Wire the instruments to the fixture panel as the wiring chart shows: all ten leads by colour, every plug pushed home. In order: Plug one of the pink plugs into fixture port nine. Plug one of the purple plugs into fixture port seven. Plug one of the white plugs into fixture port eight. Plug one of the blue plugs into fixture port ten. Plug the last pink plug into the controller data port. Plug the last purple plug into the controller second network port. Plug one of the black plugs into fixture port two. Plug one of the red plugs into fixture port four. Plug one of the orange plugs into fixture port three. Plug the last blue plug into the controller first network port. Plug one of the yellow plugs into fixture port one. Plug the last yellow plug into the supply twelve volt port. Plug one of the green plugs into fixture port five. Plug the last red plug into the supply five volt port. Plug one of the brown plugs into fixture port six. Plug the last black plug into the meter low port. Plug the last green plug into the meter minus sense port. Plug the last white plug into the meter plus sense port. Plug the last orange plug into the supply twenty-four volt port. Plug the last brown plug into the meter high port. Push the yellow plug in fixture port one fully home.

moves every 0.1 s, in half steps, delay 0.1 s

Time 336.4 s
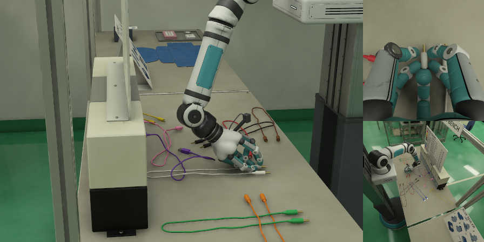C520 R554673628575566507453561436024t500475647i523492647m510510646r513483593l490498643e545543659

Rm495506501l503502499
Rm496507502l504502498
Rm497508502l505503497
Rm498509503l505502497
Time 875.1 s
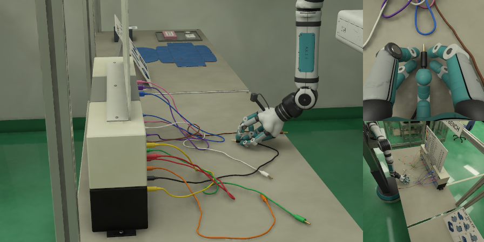C520 R553672678427565519566561544027t500476647i523492647m513514646r513483593l482492646e599530666

Rm491498500l504510500
Rm489490492l513508492
hold
Rm495495496l506504496
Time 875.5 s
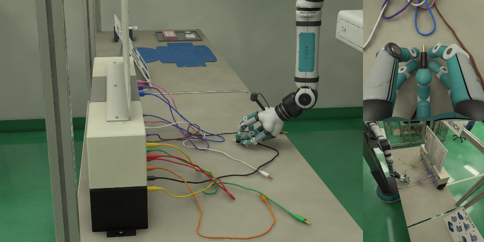C520 R553672678427565519566561544024t500476647i523492647m508511645r513483593l486495645e599530666

Rm494499498l503507498
Rl503507498
Rl504507497
Rm495499498l503507497
hold
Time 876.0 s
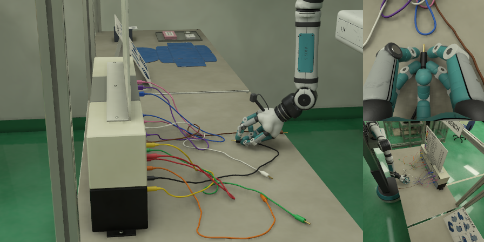C520 R553673678427566519566561544023t500476647i523492647m507510643r513483593l488496643e599530666

hold
Rm493490494l511504494
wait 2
Rm492493494
Rl509507494
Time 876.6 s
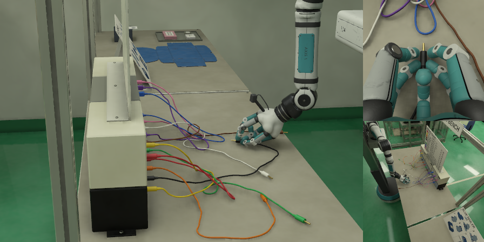C520 R553673678427566519566561544022t500476647i523492647m508507644r513483593l490494644e599530666

hold
hold
hold
hold
R501492499
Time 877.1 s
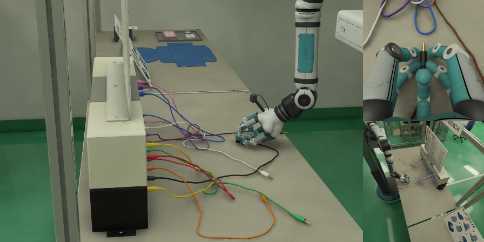C520 R553673678427566519566561544022t500476647i523492647m508508644r513483593l490495644e599530666

R501484499
R501476499
R500468497
R500462497
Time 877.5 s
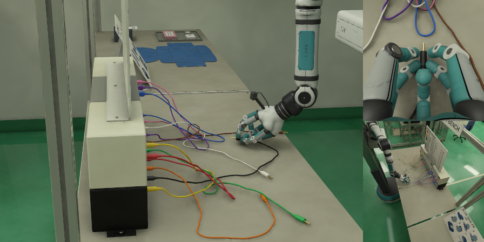C520 R553669679427566519566561544022t500476647i523492647m508508644r513483593l489495644e599525666

R500462500
R500468500
R501478499
R500490497
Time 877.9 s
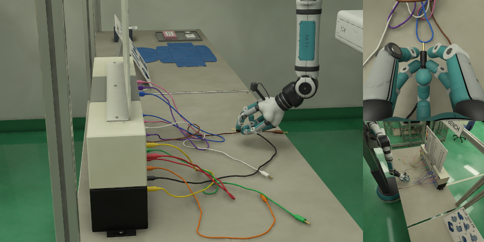C520 R553662679427566519566561544022t500476647i523492647m508508644r513483593l489495644e599519666

R500496497
hold
hold
R494490495500498500500
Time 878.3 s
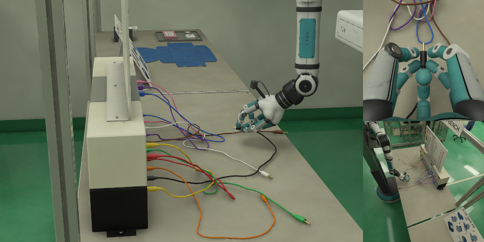C520 R553661678427566519566561544022t500476647i523492647m508508644r513483593l489495644e599519666

R485478486500496500500
R472460477500492500500
R462446470500490500500
R450432462500486500500
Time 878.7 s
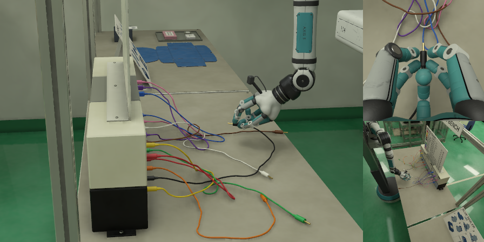C520 R548655675426566516564561547022t500476647i523492647m508508644r513483593l489495644e596514664

R445424457501484501500
R442422454501484501500
R442422451500486500500
R440424450500488500500
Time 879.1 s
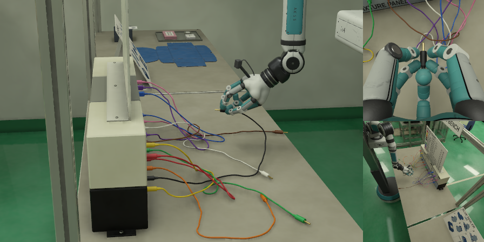C520 R535637664425566507558560554022t500476647i523492647m508508644r513483593l489495644e586495653

R440426447499488501500
R441426446499488501500
R443426444500488500500
R441430443500488500500
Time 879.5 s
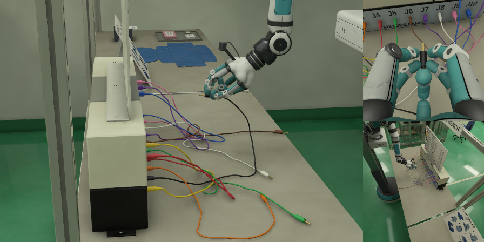C520 R522621653425566501554560559022t500476647i523492647m508508644r513483593l489495644e580480640

R438434443499488501500
R436446443499488501500
R433462443500490500500
R432490447500490500500
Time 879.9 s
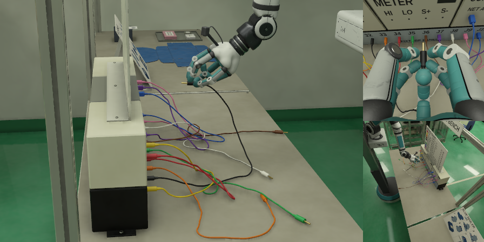C520 R507610640425566494549561563022t500476647i523492647m508508644r513483593l489495644e575471626

R433518454500490500500
R441546467500492497500
R447564475
R454568482500498497500
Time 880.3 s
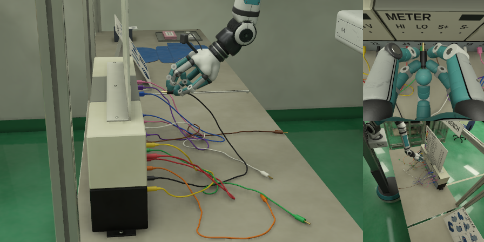C520 R493619632427567490546560566022t500476647i523492647m508508644r513483593l489495644e565479622

R460562487
R467548494
R474532495
R481516496
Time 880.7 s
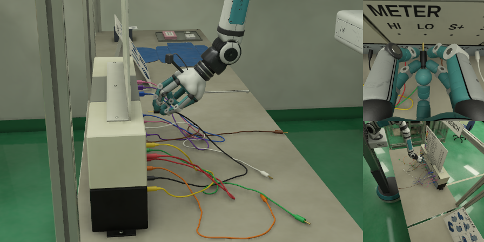C520 R485630630427568490546559566022t500476647i523492647m508508644r513483593l489495644e558490622

R490506499
R497502500
hold
hold
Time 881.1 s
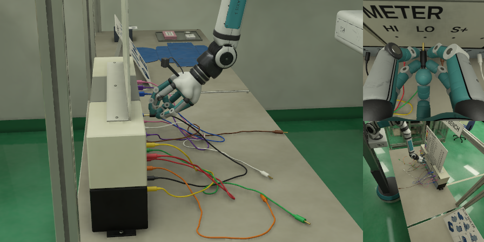C520 R483632630427568490546559566022t500476647i523492647m508508644r513483593l489495644e557492621

hold
hold
hold
R503496500
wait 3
R500500500
R496500499501502499500
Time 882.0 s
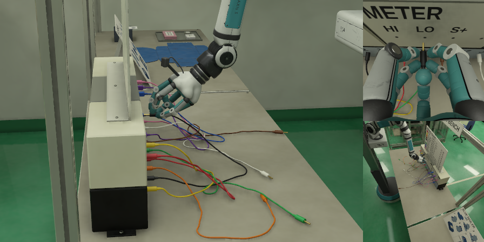C520 R483632630427568490546559566022t500476647i523492647m508508644r513483593l489495644e557492621

R490500499501506499500
R487498499500506500500
R487500499500504500500
R490498499
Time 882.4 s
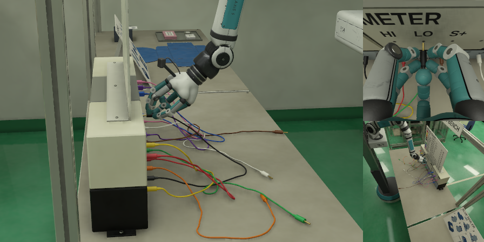C520 R480632630428569493549559564022t500476647i523492647m508508644r513483593l489495644e556493620

R493498499
R494498500
hold
hold
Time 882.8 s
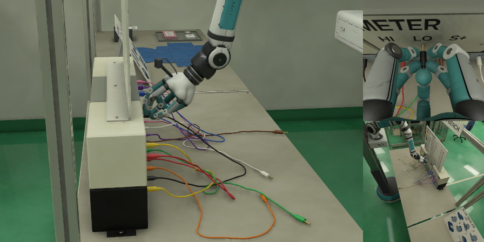C520 R479632630428569493549559564022t500476647i523492647m508508644r513483593l489495644e555493619

R501496499
hold
hold
hold
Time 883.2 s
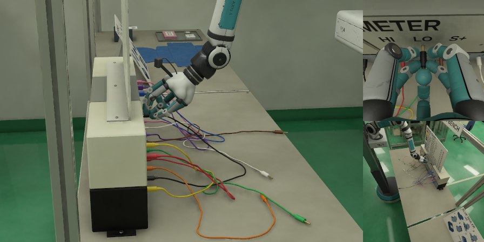C520 R479632630428569493549559564022t500476647i523492647m508508644r513483593l489496644e555493619

R499496499
R494496497500500503500
R490496499
R490496499499500504500
hold
